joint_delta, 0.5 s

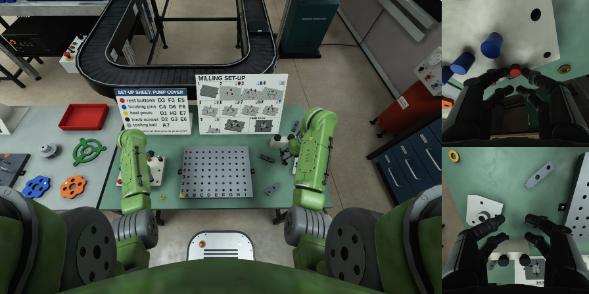R joints 16 -25 67 65 128 137 22, 438 -299 121, 0 0 -100, 0 100 0, 34, tips 18 -25 146, 18 25 147, -18 25 147, -18 -25 147. L joints 18 -24 63 53 34 -132 89, 360 350 41, -29 17 -94, -50 -87 0, 19, tips 18 17 146, 18 -18 146, -18 -10 147, -18 10 147. Torso joints 833. Base. Head 0 60. Camera 99 0 813, 50 0 -87, 0 -100 0

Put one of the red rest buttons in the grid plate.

R500500500500500500500501t500500500i500500500m500500500r500500500 L500501499499499500500481t500487495i500517493m500519491r500481491 B500500500 E500500
